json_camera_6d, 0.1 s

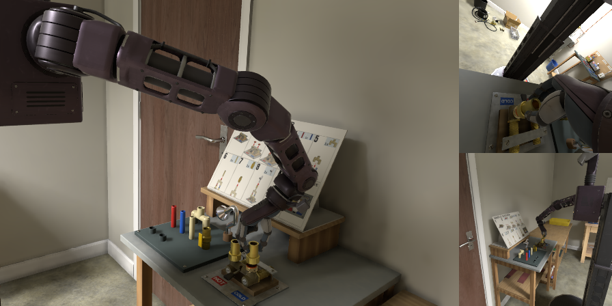R 55 220 883, -6 97 23, -100 -4 -8, 16, tips 12 23 104, 20 53 105, 5 52 105, -8 35 47, -18 35 43. Base. Camera 513, 6 -97 -23
{"arm": {"position": [0.055, 0.220, 0.883], "rotation": [0.072, 0.236, -0.969, -0.996, -0.038, -0.083], "gripper": 0.016, "thumb": [0.012, 0.023, 0.104], "index": [0.020, 0.053, 0.105], "middle": [0.005, 0.052, 0.105], "ring": [-0.008, 0.035, 0.047], "little": [-0.018, 0.035, 0.043]}, "base": [0.000, 0.000, 0.000]}

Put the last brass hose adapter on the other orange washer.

{"arm": {"position": [0.054, 0.223, 0.883], "rotation": [0.067, 0.236, -0.969, -0.996, -0.035, -0.078], "gripper": 0.001, "thumb": [0.014, 0.042, 0.098], "index": [0.019, 0.044, 0.102], "middle": [0.005, 0.043, 0.101], "ring": [-0.008, 0.034, 0.048], "little": [-0.018, 0.035, 0.042]}, "base": [0.000, 0.000, 0.000]}
